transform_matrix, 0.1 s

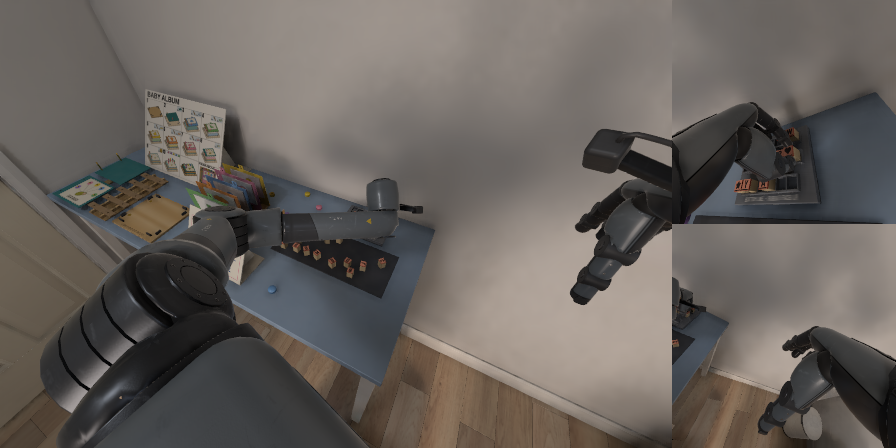R 441 -53 382, 0 0 -100, 100 0 0, 96, tips 17 -13 122, 29 106 123, 6 107 125, -18 107 121. L 640 315 49, 4 -1 -100, -84 -55 -3, 3, tips 17 -33 123, 25 -59 124, 6 -45 63, -14 -43 56. Camera 112 53 621, 53 45 -72, 65 -76 0
right matrix: 0.000 1.000 -0.001 0.441 1.000 0.000 0.000 -0.053 0.000 -0.001 -1.000 0.382; gripper: 0.096; thumb: 0.017 -0.013 0.122; index: 0.029 0.106 0.123; middle: 0.006 0.107 0.125; ring: -0.018 0.107 0.121
left matrix: 0.546 -0.837 0.043 0.640 -0.838 -0.546 -0.005 0.315 0.028 -0.034 -0.999 0.049; gripper: 0.003; thumb: 0.017 -0.033 0.123; index: 0.025 -0.059 0.124; middle: 0.006 -0.045 0.063; ring: -0.014 -0.043 0.056

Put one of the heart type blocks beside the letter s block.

right matrix: 0.000 1.000 0.000 0.441 1.000 0.000 0.000 -0.053 0.000 0.000 -1.000 0.382
left matrix: 0.546 -0.837 0.044 0.640 -0.838 -0.546 -0.005 0.315 0.028 -0.035 -0.999 0.043; gripper: 0.000; thumb: 0.020 -0.047 0.119; index: 0.024 -0.045 0.119; ring: -0.013 -0.042 0.056
